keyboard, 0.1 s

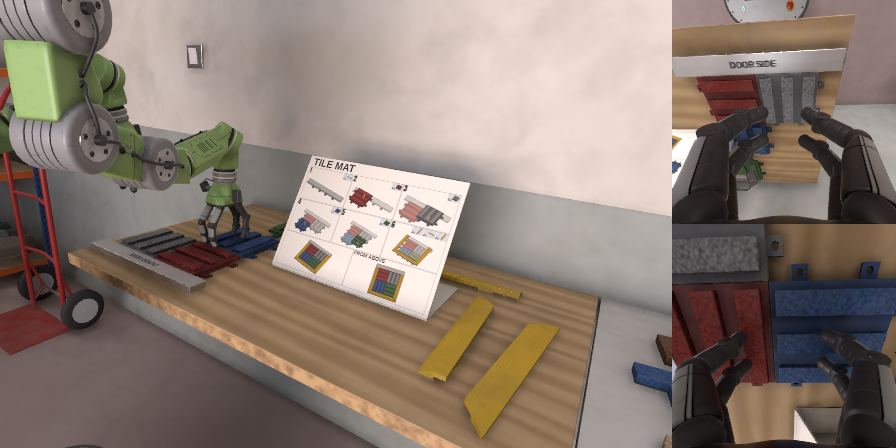R -271 403 1077, -1 100 -2, 56 2 83, 81, tips 19 -49 147, 18 49 147, -18 49 147, -18 -48 147. L -480 261 1039, 15 98 12, -78 4 62, 35, tips 18 26 147, 18 -25 146, -18 -26 146, -18 26 146. Base. Camera 1227, 2 31 95, 100 -6 0

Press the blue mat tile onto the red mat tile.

R> f4 L> x1
